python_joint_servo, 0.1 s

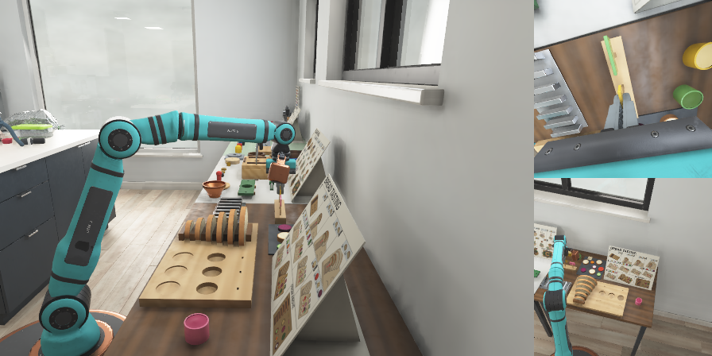R joints -1 17 79 0 84 112, 831 10 96, 0 0 -100, 93 -36 0, 3. Base. Camera 318 -1196 520, 34 90 -27, 94 -35 1
arm.servo_j([-0.014, 0.296, 1.378, -0.004, 1.464, 1.957])
arm.gripper.move(0.003)
base.move(0.000, 0.000, 0.000)

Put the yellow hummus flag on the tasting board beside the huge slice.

arm.servo_j([-0.010, 0.293, 1.330, -0.001, 1.514, 1.952])
arm.gripper.move(0.000)
